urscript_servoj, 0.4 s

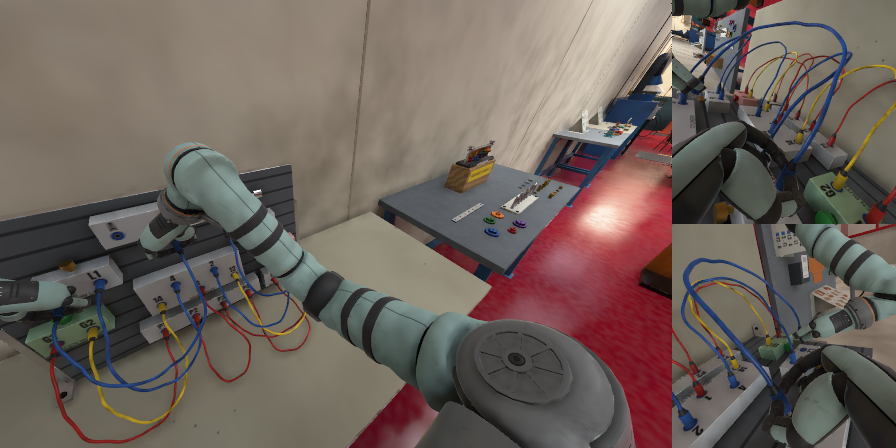R joints 64 9 -11 97 86 -132 -8, 545 -24 339, 58 -14 -80, 0 98 -18, 3, tips 15 27 90, 17 47 92, 5 38 52. L joints 54 20 1 92 100 -136 -19, 565 166 269, 44 14 -89, 4 98 17, 2, tips 15 -28 91, 17 -48 92, 5 -38 53. Torso joints 290. Base. Head -38 31. Camera 108 -54 637, 63 -52 -57, -61 -79 5
servoj([1.1243, 0.1501, -0.1841, 1.6902, 1.4980, -2.2983, -0.1457]) # right
rq_move(246) # right
set_thumb([0.015, 0.027, 0.090]) # right
set_index([0.017, 0.047, 0.092]) # right
set_middle([0.005, 0.038, 0.052]) # right
servoj([0.9450, 0.3418, 0.0130, 1.6044, 1.7386, -2.3798, -0.3377]) # left
rq_move(248) # left
set_thumb([0.015, -0.028, 0.091]) # left
set_index([0.017, -0.048, 0.092]) # left
set_middle([0.005, -0.038, 0.053]) # left
set_torso([0.290])
set_base([0.000, 0.000, 0.0000])
set_head([-0.6564, 0.5413])

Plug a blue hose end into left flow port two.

rq_move(254) # right
set_thumb([0.016, 0.038, 0.086]) # right
set_index([0.017, 0.038, 0.087]) # right
servoj([0.9589, 0.3464, 0.0072, 1.5812, 1.7445, -2.3821, -0.3248]) # left
rq_move(255) # left
set_thumb([0.016, -0.037, 0.087]) # left
set_index([0.017, -0.039, 0.086]) # left
